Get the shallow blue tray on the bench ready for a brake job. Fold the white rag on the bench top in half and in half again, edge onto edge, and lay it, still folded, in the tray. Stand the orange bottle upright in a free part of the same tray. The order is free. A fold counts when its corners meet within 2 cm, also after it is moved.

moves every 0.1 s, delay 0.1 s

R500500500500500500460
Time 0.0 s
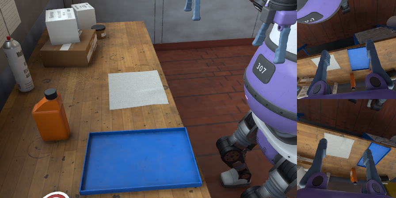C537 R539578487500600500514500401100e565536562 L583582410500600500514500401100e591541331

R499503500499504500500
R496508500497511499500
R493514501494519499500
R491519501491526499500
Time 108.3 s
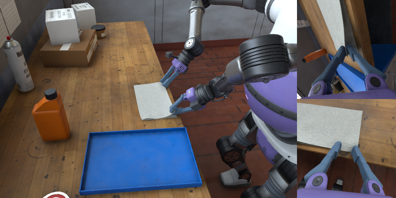C537 R515660490438575476486520597030e564583573 L521659437424564514565576503002e562568372

hold
hold
hold
hold
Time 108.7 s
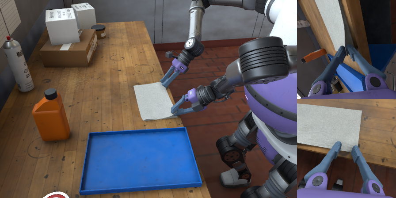C537 R515660490438574476486520597030e564583573 L522660437424564514565576503002e562568373

hold
hold
hold
hold
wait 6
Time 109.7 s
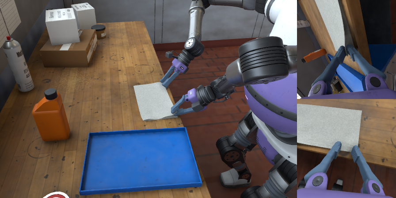C537 R515660490438574476486520597030e564583573 L522660437424564514565576503001e562568373

hold
hold
hold
hold
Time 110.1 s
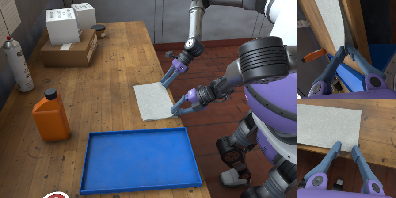C537 R515660490438574476486520597030e564583573 L522660437424564514565576503002e562568373

hold
hold
hold
hold
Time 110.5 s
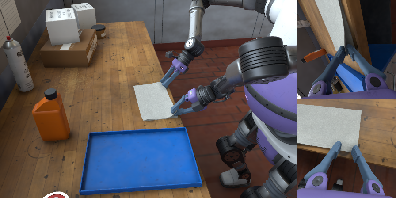C537 R515660490438574476486520597030e564583573 L522660437424564514565576503002e562568373

hold
hold
hold
hold
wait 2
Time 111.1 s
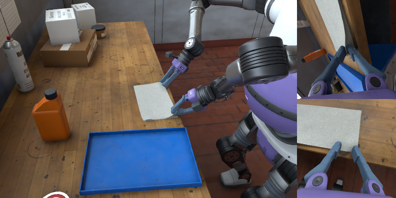C537 R515660490438574476486520597030e564583573 L522660437424564514565576503002e562568373

hold
hold
hold
hold
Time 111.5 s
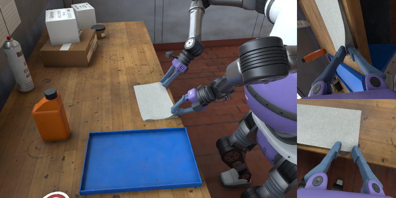C537 R515660490438574476486520597030e564583573 L522660437424564514565576503002e562568373

hold
hold
hold
hold
hold
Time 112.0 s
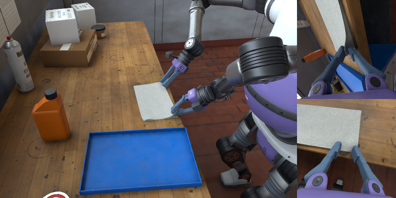C537 R515660490438574476486520597030e564583573 L522660437424564514565576503002e562568373

hold
hold
hold
hold
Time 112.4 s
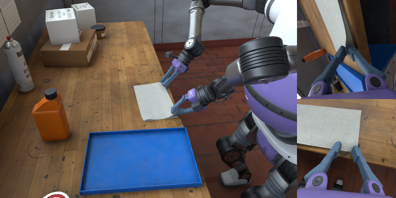C537 R515660490438574476486520597030e564583573 L522660437424564514565576503002e562568373

hold
hold
hold
hold
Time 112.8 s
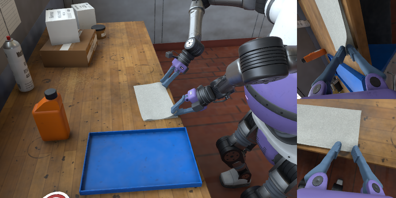C537 R515660490438574476486520597030e564583573 L522660437424564514565576503002e562568373

hold
hold
hold
hold
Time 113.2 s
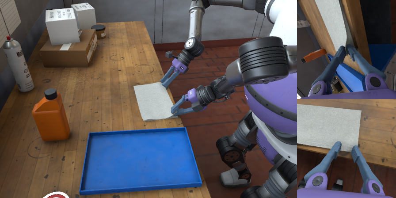C537 R515660490438574476486520597030e564583573 L522660437424564514565576503002e562568373

hold
hold
hold
hold
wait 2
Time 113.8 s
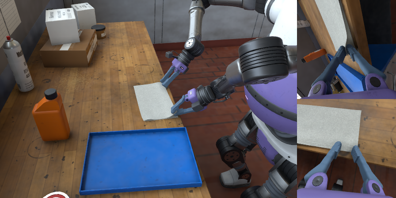C537 R515660490438574476486520597030e564583573 L522660437424564514565576503002e562568373

hold
hold
hold
hold
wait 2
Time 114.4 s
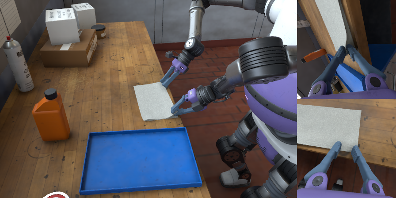C537 R515660490438574476486520597030e564583573 L522660437424564514565576503002e562568373

hold
hold
hold
hold
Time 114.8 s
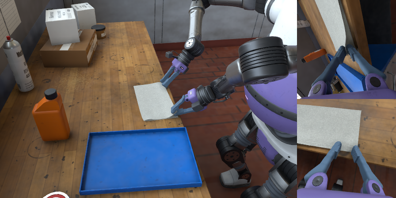C537 R515660490438574476486520597030e564583573 L522660437424564514565576503002e562568373

hold
hold
hold
hold
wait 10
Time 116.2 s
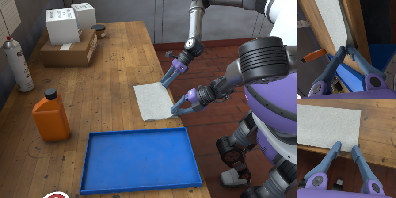C537 R515660490438574476486520597030e564583573 L522660437424564514565576503002e562568373

hold
hold
hold
hold
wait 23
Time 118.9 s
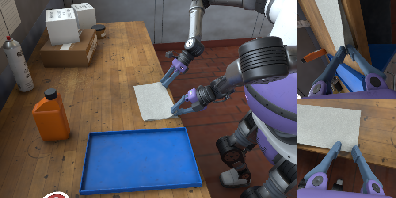C537 R515660490438574476486520597030e565583573 L522660437424564514565576503002e562568373

hold
hold
hold
hold
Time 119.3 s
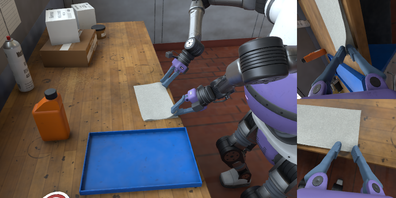C537 R515660490438574476486520597030e565583573 L522660437424564514565576503002e562568373

hold
hold
hold
hold
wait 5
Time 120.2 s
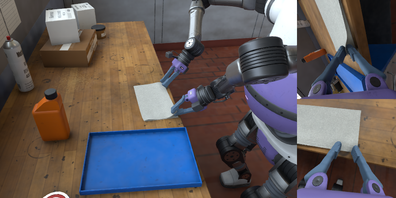C537 R515660490438574476486520597030e565583573 L522660437424564514565576503002e562568373

hold
hold
hold
hold
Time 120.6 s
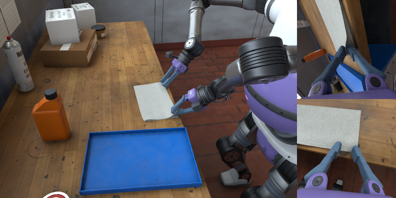C537 R515660490438574476486520597030e565583573 L522660437424564514565576503002e562568373

hold
hold
hold
hold
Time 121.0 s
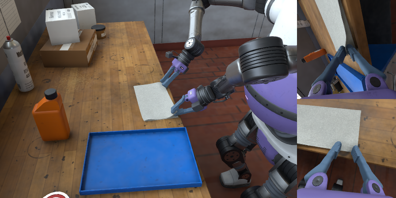C537 R515660490438574476486520597030e565583573 L522660437424564514565576503002e562568373

hold
hold
hold
hold
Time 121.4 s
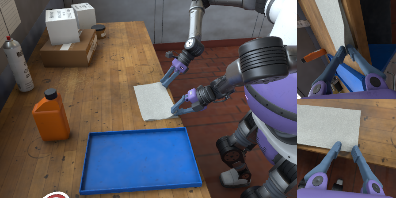C537 R515660490438574476486520597030e565583573 L522660437424564514565576503002e562568373

hold
hold
hold
hold
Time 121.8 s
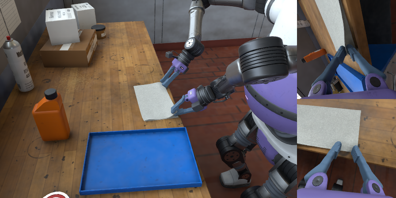C537 R515660490438574476486520597030e565583573 L522660437424564514565576503002e562568373

hold
hold
hold
hold
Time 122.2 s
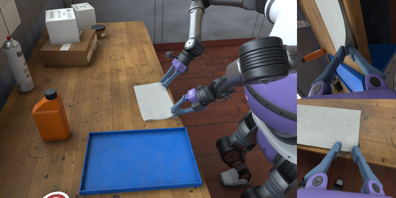C537 R515660490438574476486520597030e565583573 L522660437424564514565576503002e562568373

hold
hold
hold
hold
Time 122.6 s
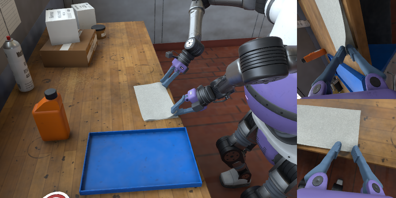C537 R515660490438574476486520597030e565583573 L522660437424564514565576503002e562568373

hold
hold
hold
hold
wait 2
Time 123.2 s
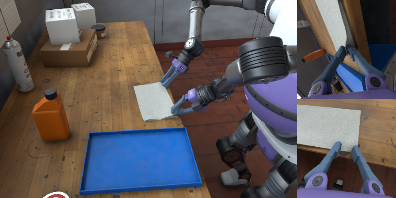C537 R515660490438574476486520597030e565583573 L522660437424564514565576503002e562568373

hold
hold
hold
hold
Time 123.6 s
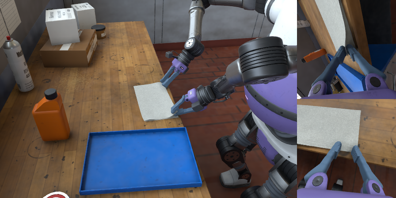C537 R515660490438574476486520597030e565583573 L522660437424564514565576503002e562568373

hold
hold
hold
hold
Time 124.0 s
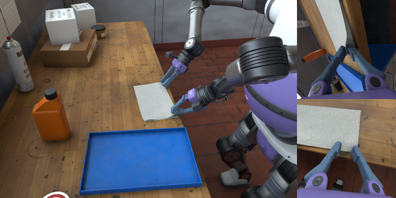C537 R515660490438574476486520597030e565583573 L522660437424564514565576503001e562568373

hold
hold
hold
hold
